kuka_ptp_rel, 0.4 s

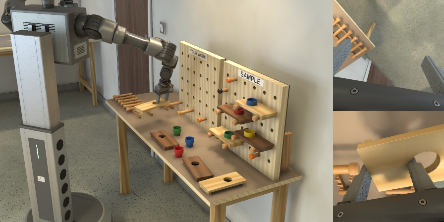R joints 45 63 -73 86 -54 -7 41, 448 -462 133, 11 21 -97, -89 46 -1, 54. L joints 136 19 -100 125 -67 38 -159, 372 106 588, 0 0 -100, 0 100 0, 110. Torso joints 922. Base. Camera -1809 -1429 1076, 86 35 -38, 38 -92 -1

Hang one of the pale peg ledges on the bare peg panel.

R: PTP_REL {A1 -4.61, A2 4.76, A3 5.61, A4 4.89, A5 2.52, A6 -5.96, A7 28.56}
R: GRIP(43.6)
L: PTP_REL {A1 0.02, A2 -0.05, A3 0.04, A4 0.01, A5 0.01, A6 0.02, A7 0.08}
